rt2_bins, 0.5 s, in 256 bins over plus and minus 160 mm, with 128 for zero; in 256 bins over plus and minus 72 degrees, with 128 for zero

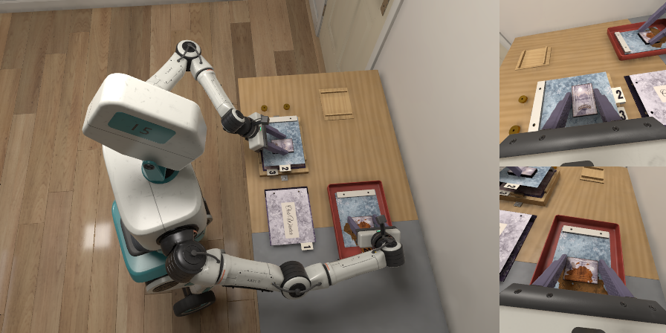R 651 -255 827, 18 62 -76, 96 -29 -1, 79. L 499 102 869, 66 -21 -72, -30 -96 0, 55. Base. Camera 108 -504 2193, 17 39 -91, 93 -37 1

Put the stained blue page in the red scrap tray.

0 128 128 126 127 129 128 64 128 128 123 128 128 128 166 128 128 128
